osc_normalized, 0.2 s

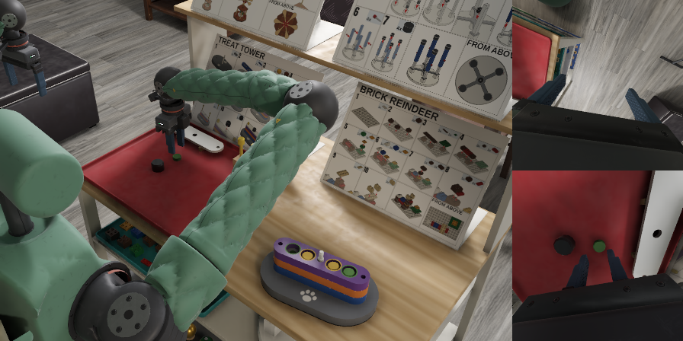R 686 171 60, 0 0 -100, 100 3 0, 35. L 517 553 226, 0 0 -100, 0 100 0, 110. Camera -339 -710 989, 68 41 -61, 52 -86 1

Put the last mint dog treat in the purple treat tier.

[0.014, 0.032, -0.006, 0.000, 0.000, 0.001, 0.37, -0.001, -0.001, 0.002, 0.000, 0.000, 0.001, -1.00]
